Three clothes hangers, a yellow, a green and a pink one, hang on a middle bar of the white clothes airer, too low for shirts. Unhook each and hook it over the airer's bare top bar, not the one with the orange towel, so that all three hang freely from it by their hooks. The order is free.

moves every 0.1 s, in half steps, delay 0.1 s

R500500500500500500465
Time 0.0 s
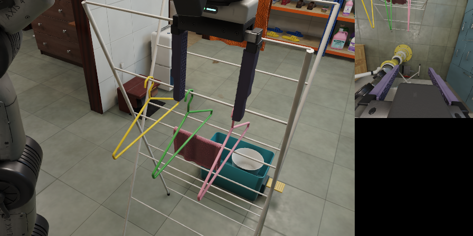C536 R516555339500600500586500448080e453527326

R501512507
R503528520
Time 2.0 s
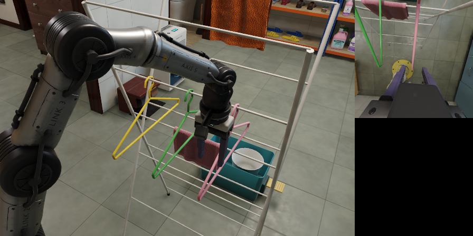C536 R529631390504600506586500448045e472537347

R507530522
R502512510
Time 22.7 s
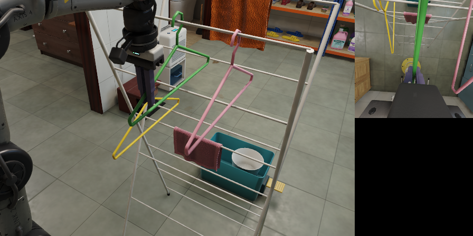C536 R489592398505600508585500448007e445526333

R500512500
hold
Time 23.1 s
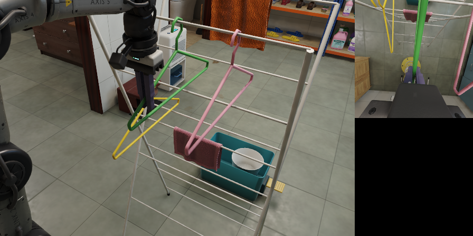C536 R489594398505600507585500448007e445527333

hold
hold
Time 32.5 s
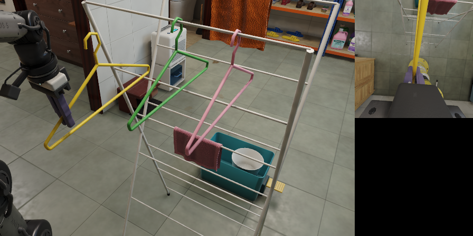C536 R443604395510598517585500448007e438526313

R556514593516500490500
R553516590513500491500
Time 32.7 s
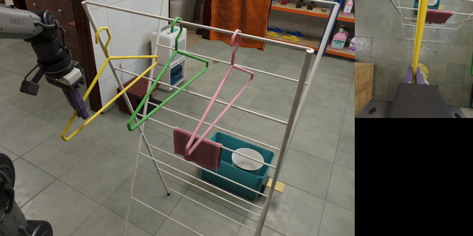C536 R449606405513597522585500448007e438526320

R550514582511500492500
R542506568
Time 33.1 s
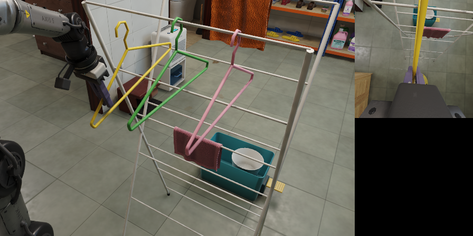C536 R460608422518594529585500448007e439527336

R514476525487500509500
R512460520484500510500
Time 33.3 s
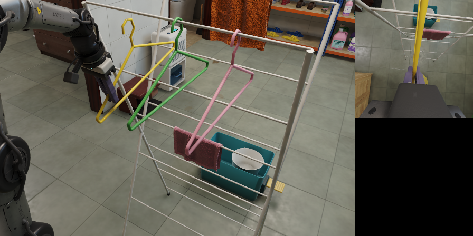C536 R462607426516595526585500448007e441528341

R510448516481500511500
R504434509484500510500
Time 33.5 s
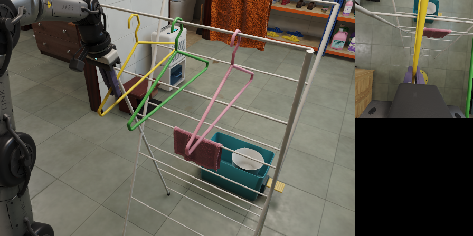C536 R464603429512597520585500448007e442529346

R498428499490500506500
R491436487
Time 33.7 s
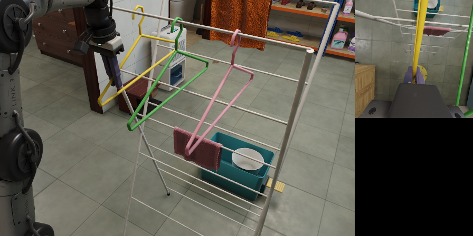C536 R464596430508599514585500448007e444530350

R486452475
R482478469501500498500
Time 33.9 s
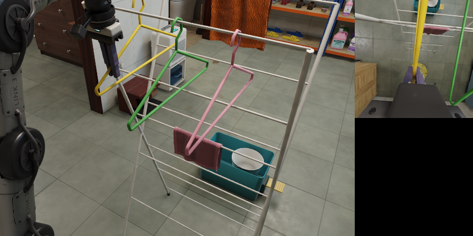C536 R463589429507599512585500448007e444530350

R479500467
R480516469499500502500
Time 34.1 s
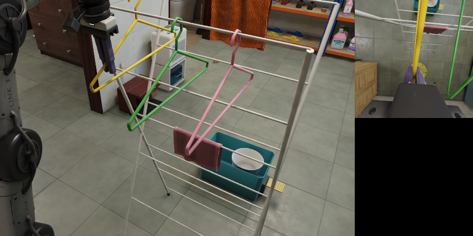C536 R461586425508599513585500448007e442529346

R482522473496500503500
R484526474494500504500
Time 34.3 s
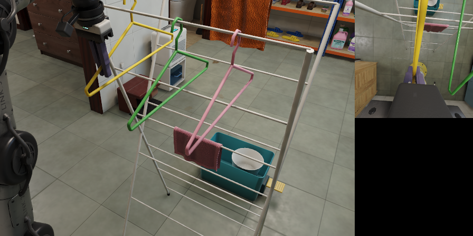C536 R459587422507599512585500448007e441528342

R487528478493500505500
R493524487494500504500
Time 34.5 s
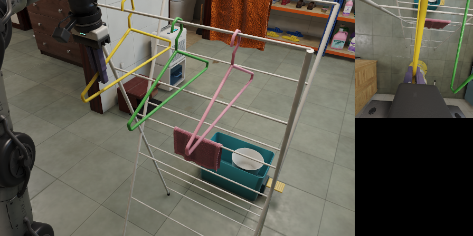C536 R458589420507599511585500448007e441527341

R497520496
R500512500
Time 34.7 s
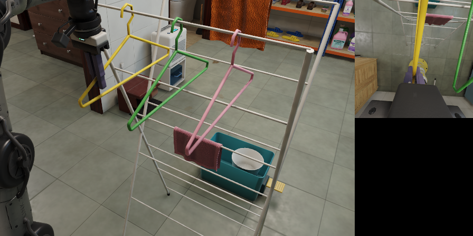C536 R456593417505600508585500448007e441527341

hold
R500500500
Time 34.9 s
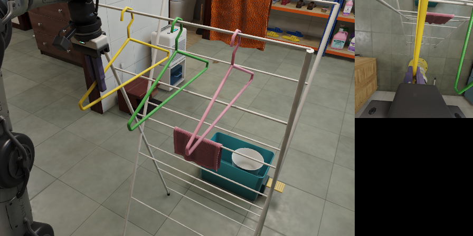C536 R456594417505600507585500448007e441528341

hold
R500500500500500500538
hold
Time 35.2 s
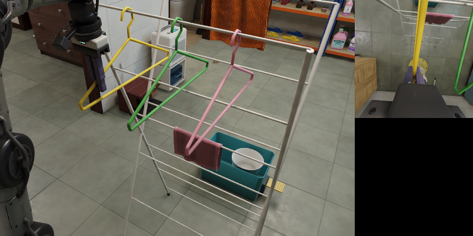C536 R456594417505600507585500448007e441528341

hold
hold
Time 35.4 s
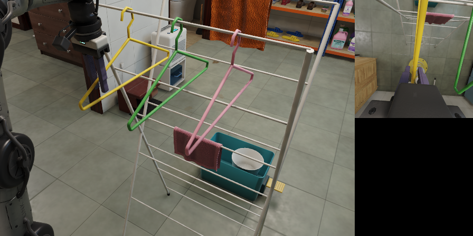C536 R456594417505600507585500448028e441528341

hold
hold
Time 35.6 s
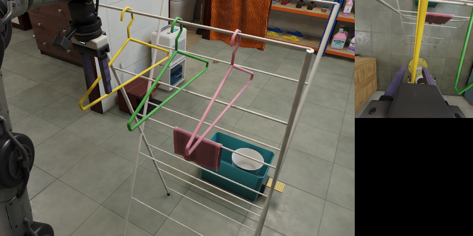C536 R456594417505600507585500448045e441528341

R500496500
R498476499
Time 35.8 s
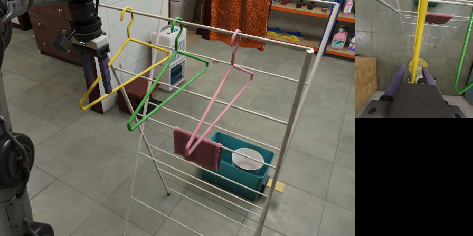C536 R456594417505600507585500448045e441528341

R496454494
R490436484
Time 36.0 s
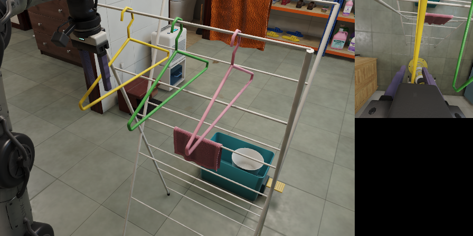C536 R456591417505600507585500448045e441527341

R481426470
R472430454
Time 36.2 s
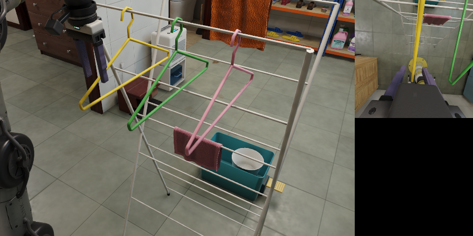C536 R455585416505600507585500448045e441527339

R466440443
R466458443
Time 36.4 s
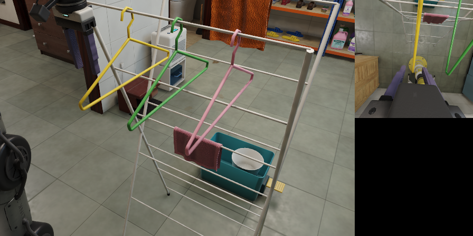C536 R451576409505600508585500448045e439526335

R473474452
R484488474
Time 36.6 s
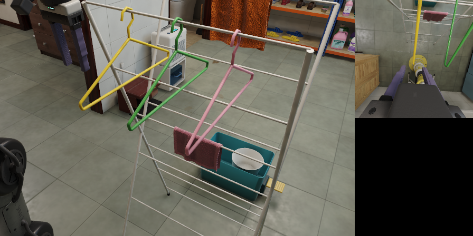C536 R448572403505600508585500448045e438526329

R496496491
hold
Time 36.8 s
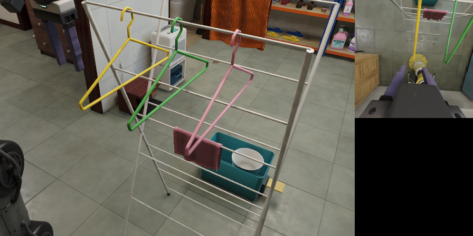C536 R446571401505600507585500448045e438526326

hold
hold
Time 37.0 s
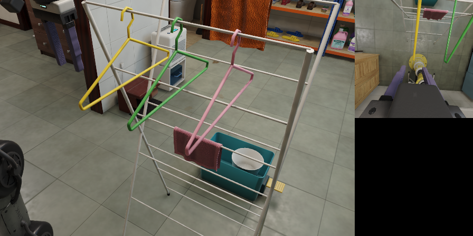C536 R446571401505600507585500448045e438526326

hold
hold
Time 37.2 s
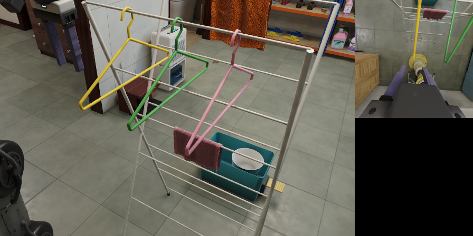C536 R447571401505600507585500448045e438526326

hold
hold
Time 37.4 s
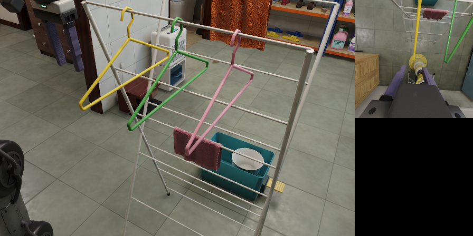C536 R447571401505600507585500448045e438526326

hold
hold
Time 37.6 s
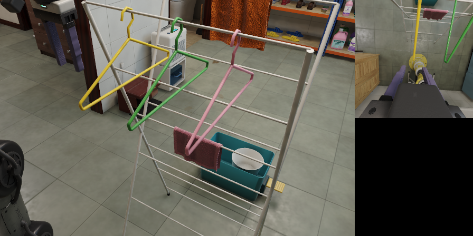C536 R447571401505600507585500448045e438526326

done
